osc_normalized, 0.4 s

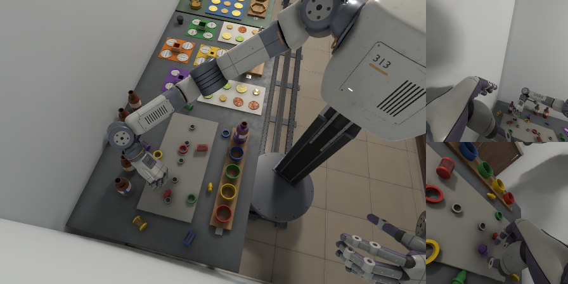R 579 -359 52, 25 9 -97, -32 95 0, 15, tips 15 26 124, 15 68 126, 7 44 75, -9 40 66, -21 39 59. L 425 113 414, -9 -85 -52, -85 34 -41, 96, tips 15 11 123, 21 -104 125, 4 -104 125, -13 -105 122, -28 -103 103. Base. Camera 662 -72 860, -37 -27 -89, -67 74 5

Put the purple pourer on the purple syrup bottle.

[-0.002, -0.002, -0.084, -0.003, 0.001, -0.048, 0.72, -0.001, 0.018, -0.005, 0.000, -0.019, 0.000, 0.000, 0.000, 0.000, 0.000, 0.000, 0.000, 0.000, 0.000, 0.000, 0.000, 0.000, 0.000, 0.000, 0.000, 0.000, -1.00, 0.000, 0.000, 0.000, 0.000, 0.000, 0.000, 0.000, 0.000, 0.000, 0.000, 0.000, 0.000, 0.000, 0.000, 0.000, 0.000, 0.000, 0.000]
